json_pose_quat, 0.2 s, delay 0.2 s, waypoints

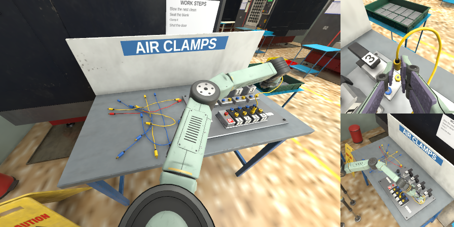R 814 -611 150, 57 -55 -61, -70 -72 -1, 12. Base. Head -4 44. Camera 238 -6 494, 72 -5 -69, -7 -100 0
{"arm": {"position": [0.814, -0.611, 0.150], "rotation": [0.161, 0.830, -0.341, 0.411], "gripper": 0.012}, "base": [0.000, 0.000, 0.000], "head": [-0.069, 0.766]}

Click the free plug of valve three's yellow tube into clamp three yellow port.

{"arm": {"position": [0.811, -0.609, 0.111], "rotation": [0.158, 0.831, -0.343, 0.409], "gripper": 0.000}}
